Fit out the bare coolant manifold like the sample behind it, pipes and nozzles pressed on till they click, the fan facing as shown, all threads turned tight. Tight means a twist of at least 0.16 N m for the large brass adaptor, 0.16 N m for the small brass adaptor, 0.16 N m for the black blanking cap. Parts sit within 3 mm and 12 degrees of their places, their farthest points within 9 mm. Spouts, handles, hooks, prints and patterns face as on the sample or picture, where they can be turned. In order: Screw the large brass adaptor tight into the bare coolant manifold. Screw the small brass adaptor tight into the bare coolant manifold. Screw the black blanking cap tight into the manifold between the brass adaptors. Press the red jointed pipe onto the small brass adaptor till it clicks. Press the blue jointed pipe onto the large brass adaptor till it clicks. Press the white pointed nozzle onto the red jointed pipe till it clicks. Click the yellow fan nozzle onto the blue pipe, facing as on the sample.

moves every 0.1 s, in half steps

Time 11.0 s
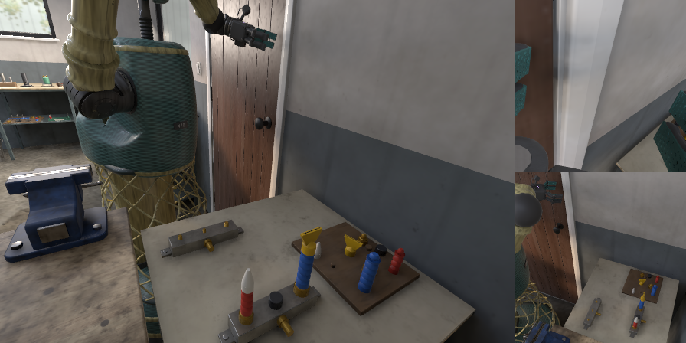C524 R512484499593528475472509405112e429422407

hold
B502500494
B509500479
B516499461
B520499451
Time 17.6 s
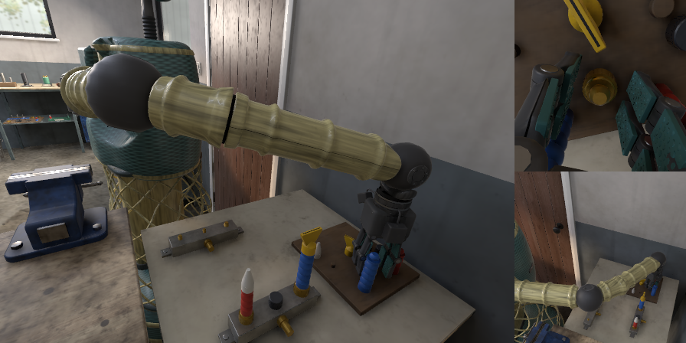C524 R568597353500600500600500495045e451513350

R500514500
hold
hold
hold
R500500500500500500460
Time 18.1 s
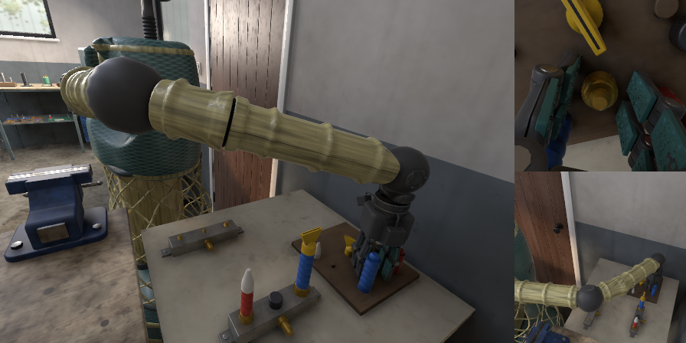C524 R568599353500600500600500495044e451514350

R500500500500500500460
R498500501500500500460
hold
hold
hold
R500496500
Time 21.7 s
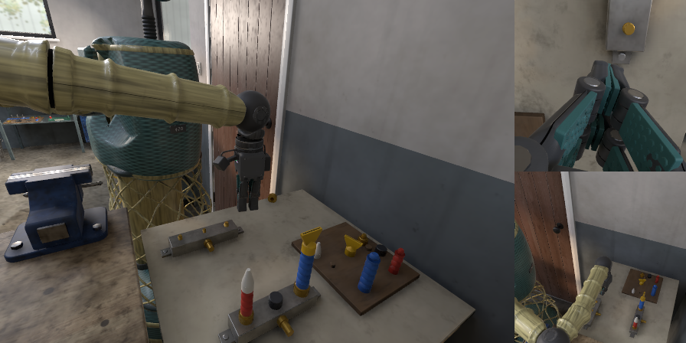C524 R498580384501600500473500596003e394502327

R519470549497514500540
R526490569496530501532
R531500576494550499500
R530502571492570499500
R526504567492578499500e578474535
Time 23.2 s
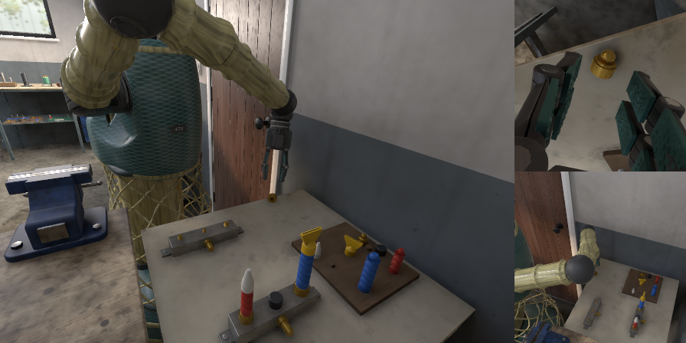C524 R519584435494597475599502484044e451479363

R516528539496524493500
R508522522
hold
R500500500500500500500
hold
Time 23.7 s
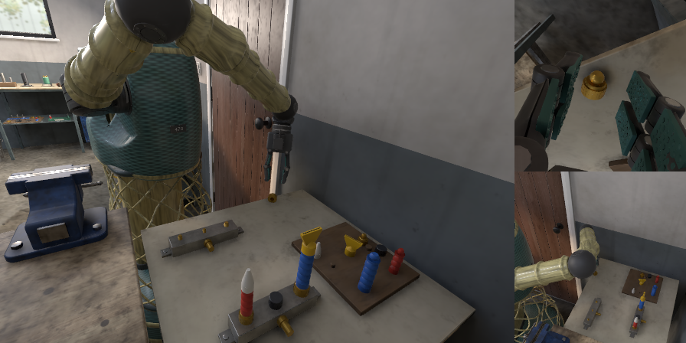C524 R521588439494597474597500478044e457480368

R500500500
R498514494
R494532487500496500500
R493542482
R494544484500496500500
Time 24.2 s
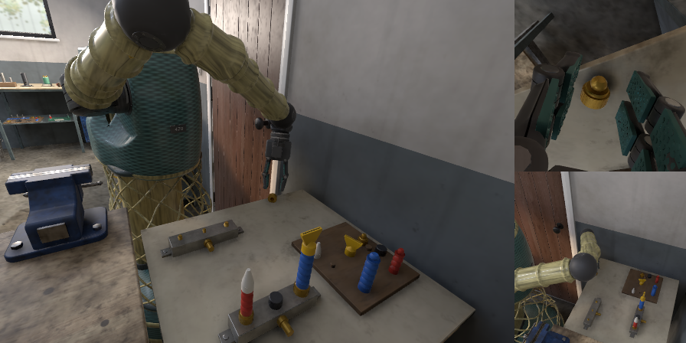C524 R520595436495597474598500480044e457483367

R495538488
R495532491
R498518494
hold
R500500500
hold
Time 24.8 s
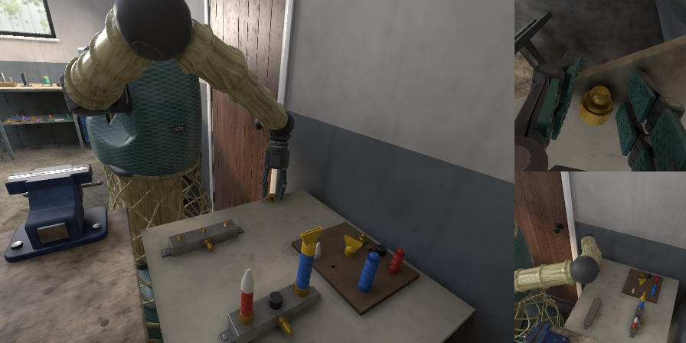C524 R519601434495597474598500481044e458487365

R501500502500500500460
R501500502500500500460e499506496
R500500500500500500460
R500500500500500500468
hold
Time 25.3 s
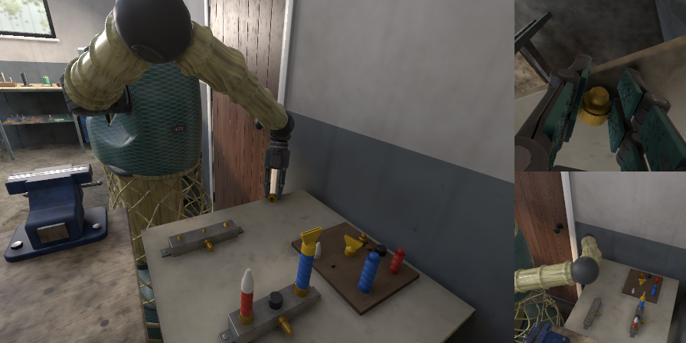C524 R519601435495597474598500481027e458487365

hold
R500498500
R502484499
R506462495
R520460486501510492500
R535472476502522477500
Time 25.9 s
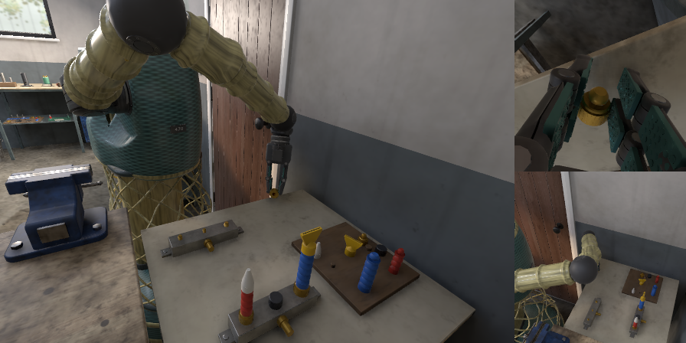C524 R521595433497597475597498478027e456484364

R535488476505536462500
R526494484509548448500e463492471
R517496489514554442500e458504462
R514496491519556441500e460518458
R515500493526554443500e462540451
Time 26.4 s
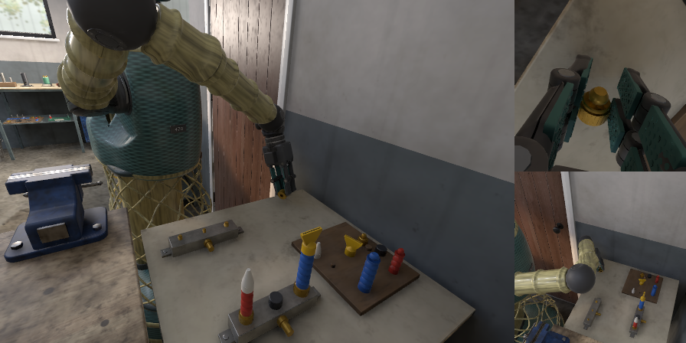C524 R528593428530593478568463437027e446484356

R515500493530552442500e460560445
R513500494534550444500e459584441
R513500494537546444500e458614436
R515502493542544444500e454632437
R514504491547542443500e447650445
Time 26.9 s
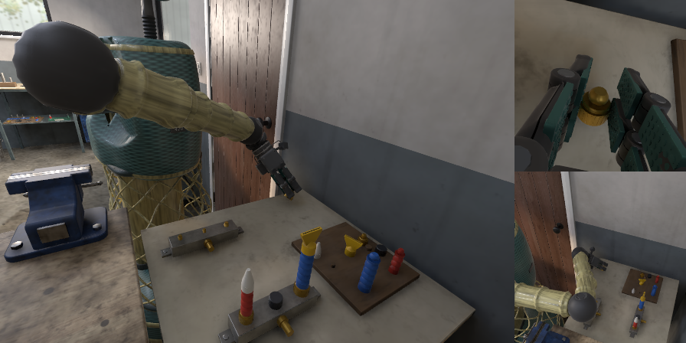C524 R532593426565574483511469406027e435509340

R515508490546536446500
R517514489544528453500
R514518491529518469500
R507522496511508485500
R504516499
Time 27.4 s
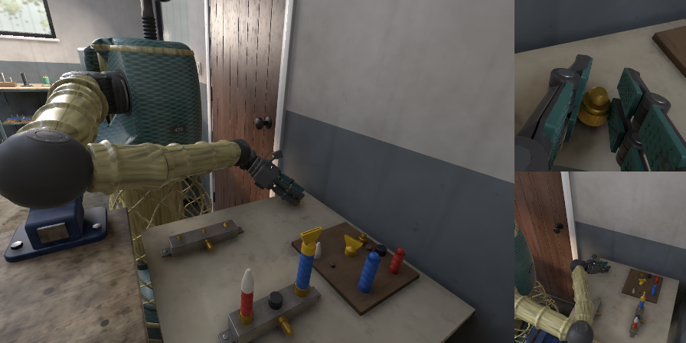C524 R536597424584553486483500401027e424539333

hold
hold
hold
R501500502500500500517
hold
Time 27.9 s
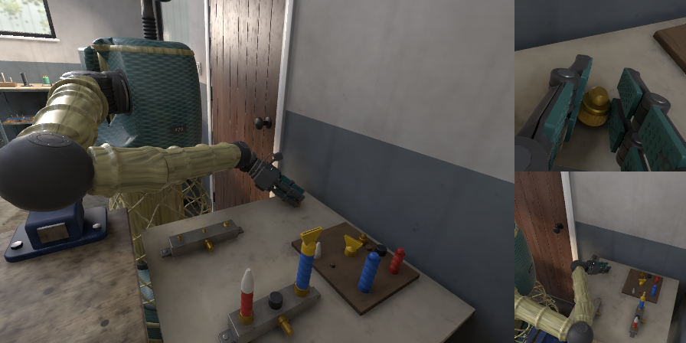C524 R536598424584553486483500401027e424540334

hold
hold
hold
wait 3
R500474500
R500452500497498503500e500460497
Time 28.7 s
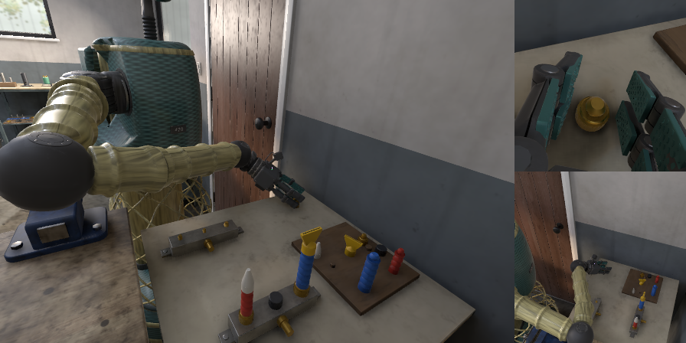C524 R536597424584553486483500401044e424539333

R501458502481484518500e503444497
R503472500465470536500
R503484500456458547500e535362523
R501488502455450550500e534352535
R498492501458446550500e531352544
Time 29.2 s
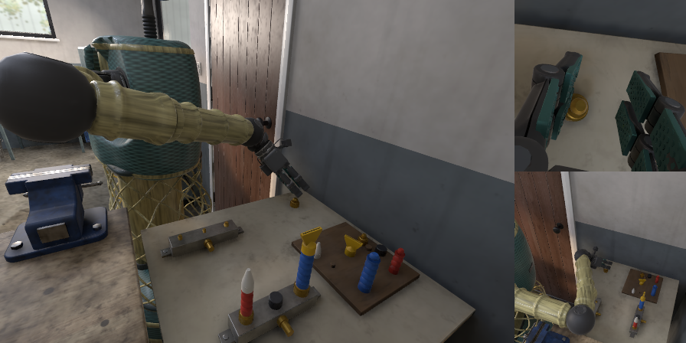C524 R537589424570571489512473405044e430510337

R500492500463444549500e532368551
R500490500470442545500e527396548
R500492500476442543500e524424542
R498494501479444541500e525450537
R498494501483442540500
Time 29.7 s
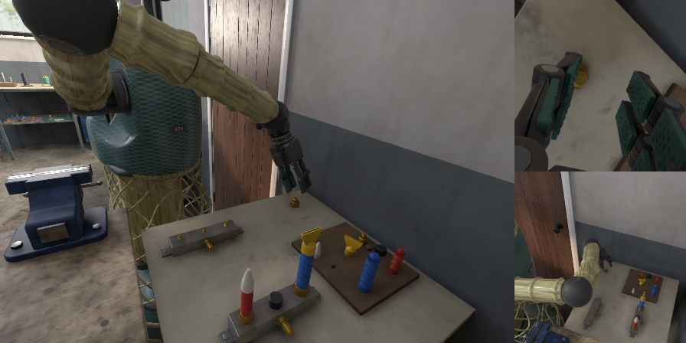C524 R537587424537593494575467442044e437485349

R498494501488442539500
R500494500492440538500e529514513
R500496500495440538500
R502508499497448531500e534514519
R504518502501460523500e530514517
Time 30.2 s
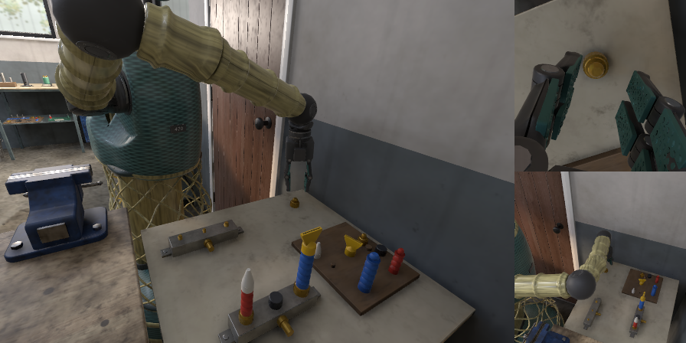C524 R536586424507600499599493489044e445487354

R501512502502478512500
hold
R499500498
hold
hold
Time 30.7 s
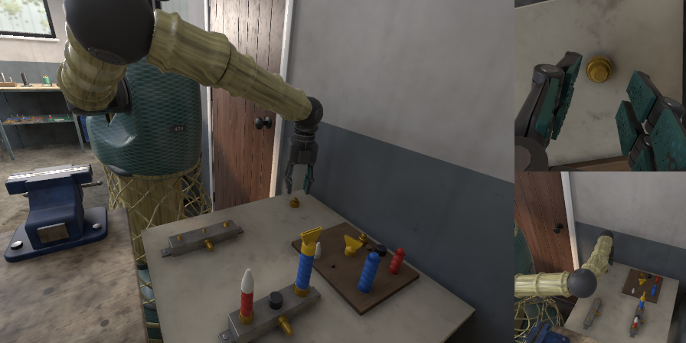C524 R537588424500600501600500503044e447488355

hold
R498522501
R498544501
R498552501498500501500
R500546500
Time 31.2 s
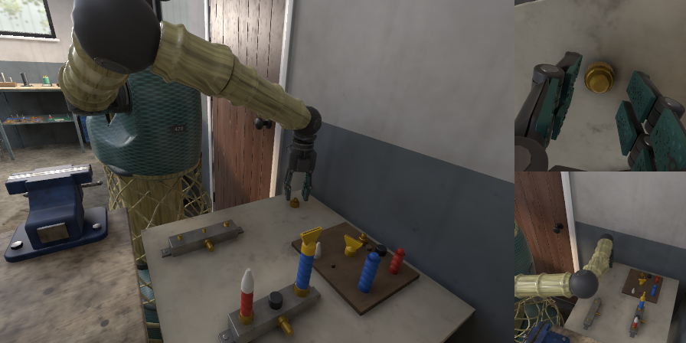C524 R537596424500600500600500502044e449492355

R498538501
R497528500
R500514500
hold
hold
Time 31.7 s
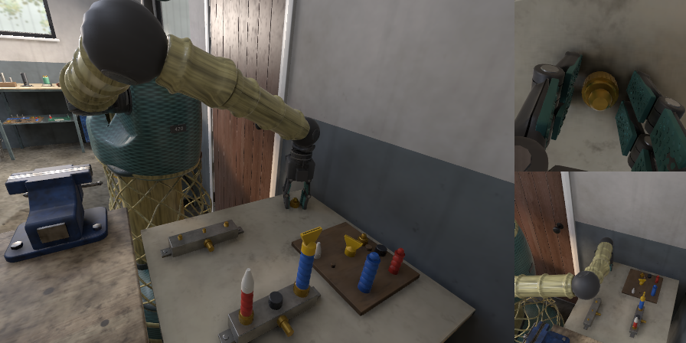C524 R536602424500600500600500502044e451495355

hold
hold
R500500500500500500460
R498500501500500500460
R498500501500500500460
R500500500500500500474
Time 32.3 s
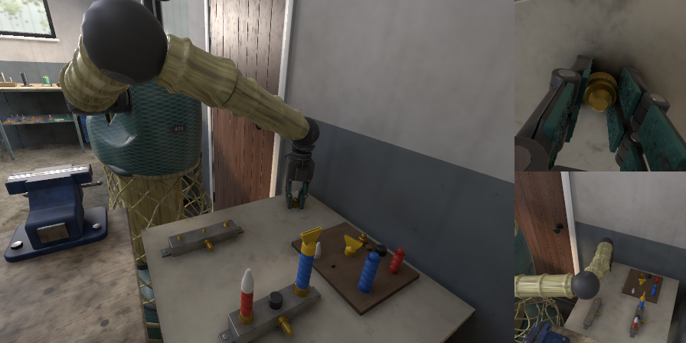C524 R536602424500600500600500502026e451495355

hold
hold
R500496500
R493482495
R483464486500498500500
R462460469500482500500
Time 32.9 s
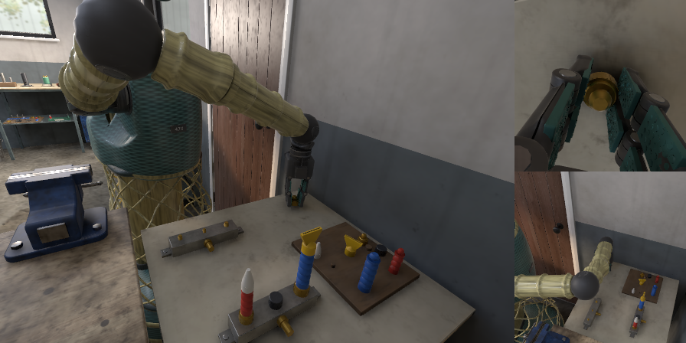C524 R535598422500600500600500503025e448493354

R441462453500460500500
R433470447500436500500
R434472445500416503500
R441476450500406503500
R443480453498402501500
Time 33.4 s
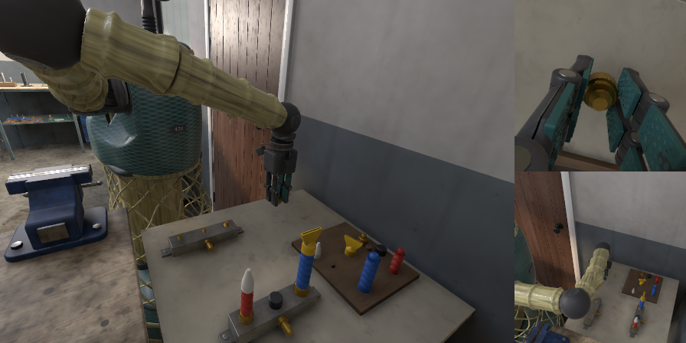C524 R518590409500600500578500562025e427491341

R443482453498402501500
R445482455500404503500
R442484455500406503500
R441486453500408500500e419518468
R439488451500418500500e415518469
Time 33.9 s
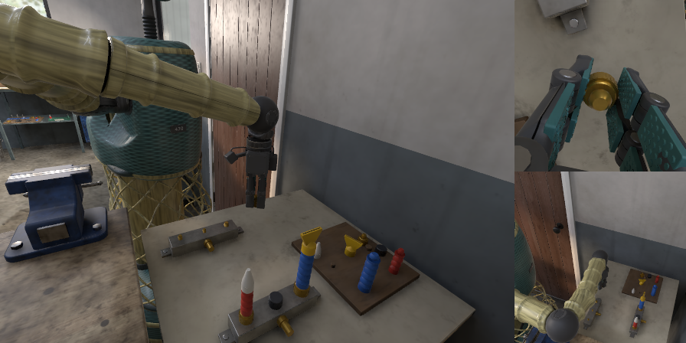C524 R502585396500600500499500600025e405494331

R441494453498432501500e423516475
R451504463498454501500e435512481
R461512475498478501500
R477510485498492501500
R493504495
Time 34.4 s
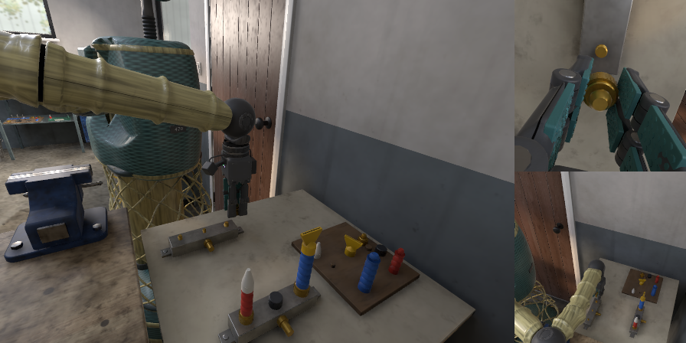C524 R490586387500600500463500593025e390497327

hold
hold
hold
hold
R489502493
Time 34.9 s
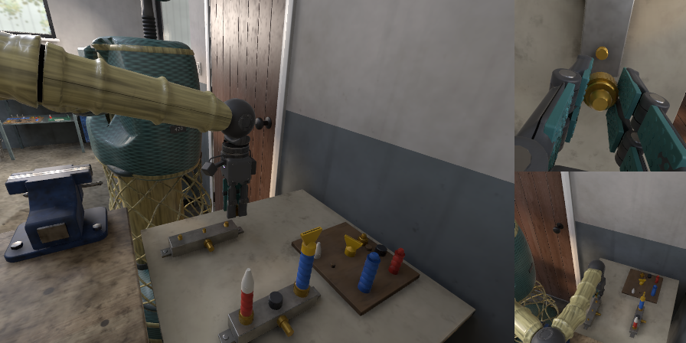C524 R490587387500600500463500593025e390497327

R479506487
R477510485
R481514487
R488518492
R495516497
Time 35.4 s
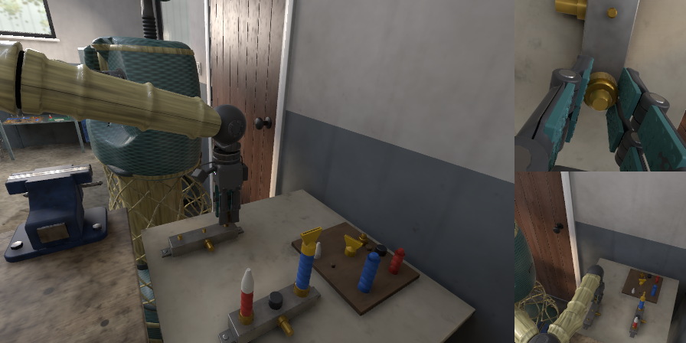C524 R485590384500600500463500593025e384499326

R498512501
R501508502
R501506502
R500504500
hold
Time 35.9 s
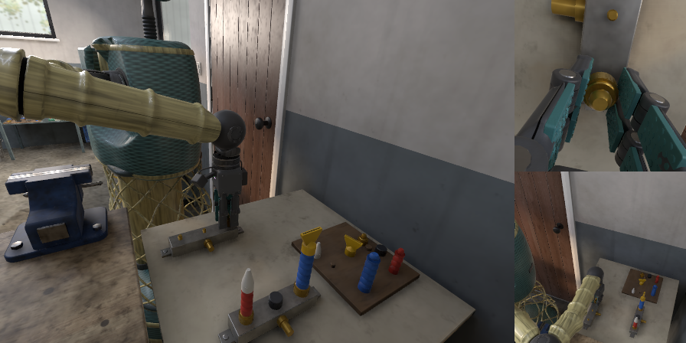C524 R485592384500600500463500593025e385500326

hold
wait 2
R500504500
R500508500500508500500
R500506500500542500500
R500506500500580500500e503502500
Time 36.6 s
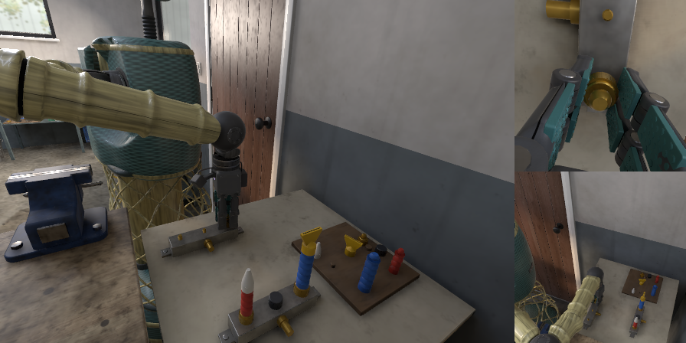C524 R485593384500600500476500597025e385500326

R500506500500598500500
R500506500502600499500
R500506500502602499500
R500506500500602500500e500496500
R500506500500600500500
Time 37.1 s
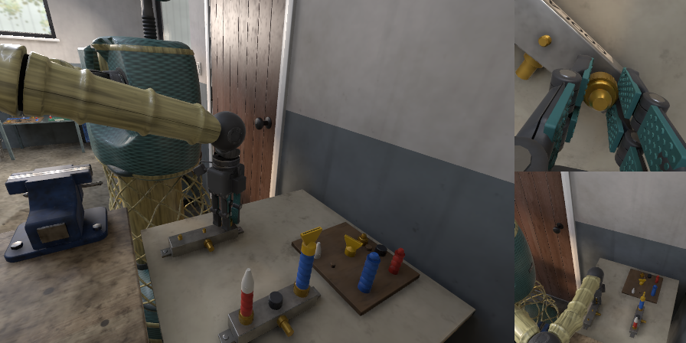C524 R485593384500600500564500577025e385498326

R500506500500602500500
R500506500500602500500e500496500
R500506500502602499500
R500506500502602499500
R500506500500602500500
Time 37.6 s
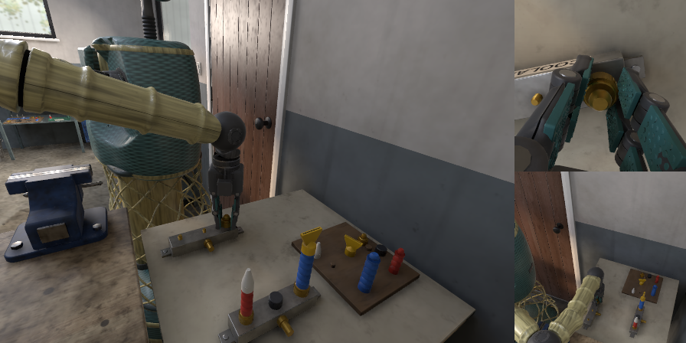C524 R485593384500600500600500502025e386496327

R500506500500602500500e500496500
R500506500500602500500
R500506500499602498500
R500506500499602498500
R500506500500602500500e501496502
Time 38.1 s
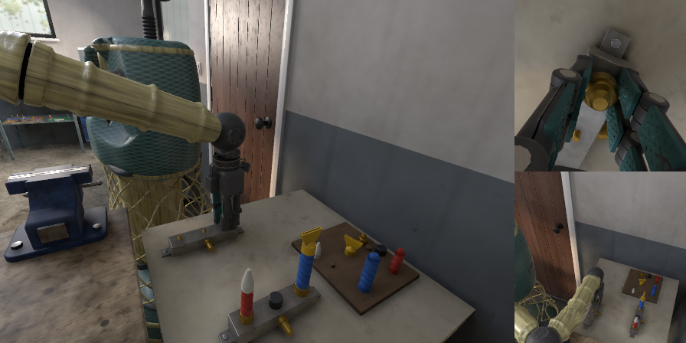C524 R485593384500600500552500415025e387493328

R500506500500602500500
R500506500499600498500
R500506500499602498500
R500506500500602500500e500494500
R500506500500602500500
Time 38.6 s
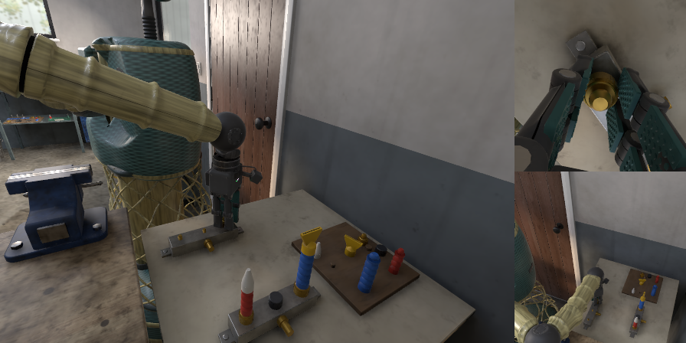C524 R485593384500600500460500408025e387490329

R500506500500602500500
R500506500500602500500
R500506500499602498500e503492503
R500506500499600498500
R500506500500600500500
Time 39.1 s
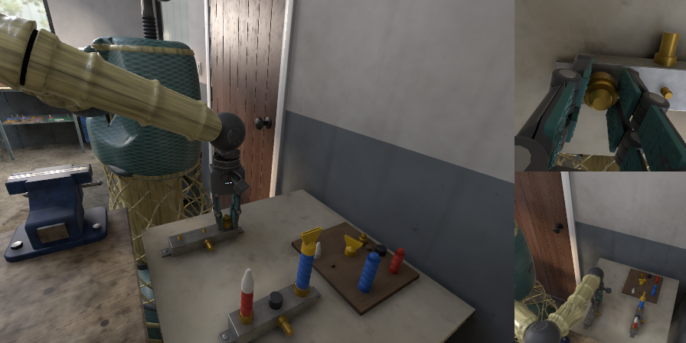C524 R485593384500600500402500479025e389487330

R500506500500602500500
R500506500502602499500
R500506500502602499500e504490505
R500506500500590500500
R500506500500550500500
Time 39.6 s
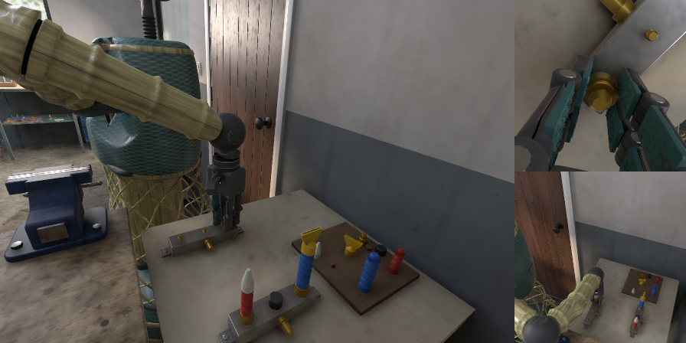C524 R485593384500600500424500565025e390482332

hold
R500506500500504500500
hold
hold
R500502500500500500515
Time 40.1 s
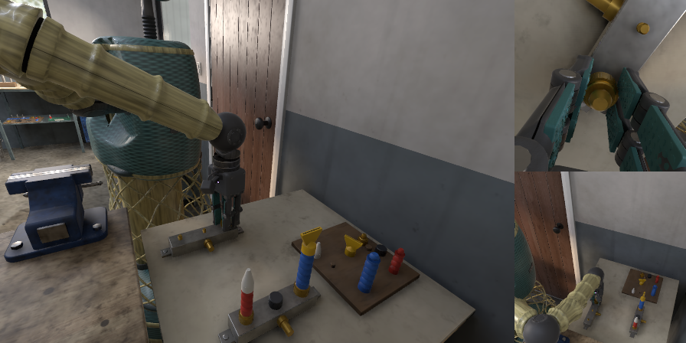C524 R485593384500600500429500570025e390482332

R500498500500492500500
R500498500499456498500
R500498500499418498500e495518494
R498500501500402500500
R500500500501398502500
